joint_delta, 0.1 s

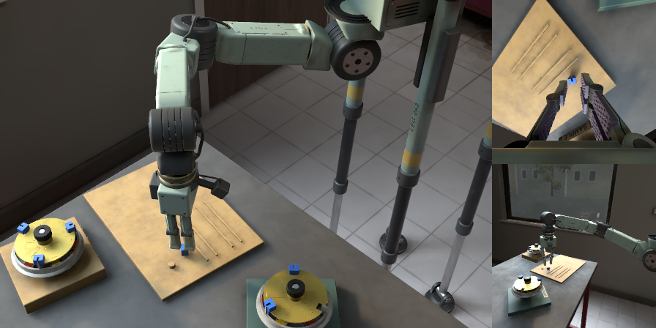R joints 11 102 -81 83 -79 100 -77, 712 296 892, 0 0 -100, 49 87 0, 23. Torso joints 574. Base. Camera 889 1048 1780, -27 -68 -68, -93 37 0

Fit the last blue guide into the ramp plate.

R506493501506494500415500 B500500500
